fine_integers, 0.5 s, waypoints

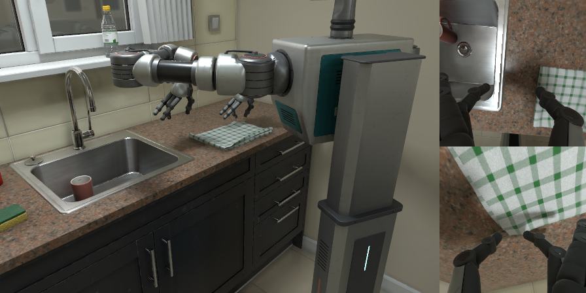R 723 9 222, 21 5 -98, -9 100 3, 36, tips 0 -28 145, 23 102 129, 0 26 146, -23 101 131. L 556 364 323, 21 14 -97, 43 -90 -3, 79, tips 0 49 145, 23 -103 129, 0 -48 147, -23 -102 129. Base. Camera -783 679 750, 86 -32 -39, -35 -94 -2
72340,892,22236,-1290,29239,575,3614,0,-2794,14484,2303,10241,12934,0,2590,14636,-2303,10079,13085,55644,36418,32337,-29536,-6686,-3708,7950,0,4943,14492,2303,-10280,12891,0,-4777,14672,-2303,-10213,12915,0,0,0

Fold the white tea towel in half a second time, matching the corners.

74120,1678,22191,222,28981,598,3575,0,-2819,14494,2303,10235,12916,0,2618,14636,-2303,10313,12857,55606,36407,32315,-29544,-6688,-3715,8025,0,4920,14472,2303,-10301,12872,0,-4814,14671,-2303,-10242,12889,-6,5,3
